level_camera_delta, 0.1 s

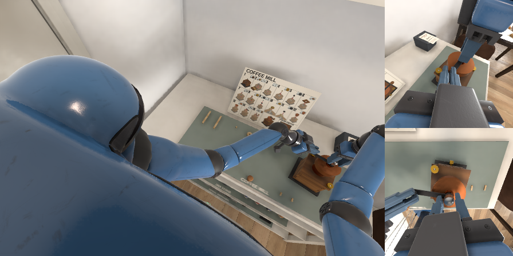R 609 660 256, 1 100 1, 94 -1 -35, 31. L 543 663 311, 88 45 -16, -18 -1 -98, 7. Base. Camera 882, 0 84 54, 100 0 0

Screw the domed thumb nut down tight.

R499501500500444500500 L500500500500500500493 B500500500
